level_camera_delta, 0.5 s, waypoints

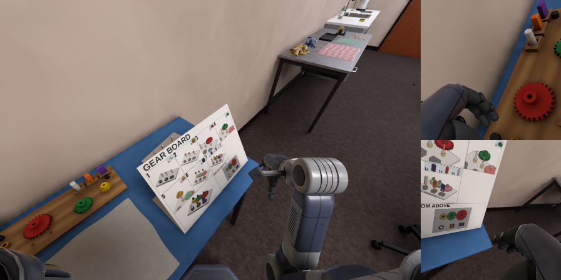R 184 467 274, 0 100 0, 0 0 100, 96, tips 15 -12 123, 21 106 124, 4 106 125, -13 107 122, -28 104 102. L -669 545 117, 0 100 0, 17 0 -99, 34, tips 15 -22 124, 23 -71 125, 6 -72 125, -10 -41 66, -22 -39 59. Base. Head 0 46. Camera 1477, 0 72 70, 100 0 0

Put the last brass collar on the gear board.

R500500500 L501569501500504500499t500500500i500499500m500501500r500500500l500500500 B500500500
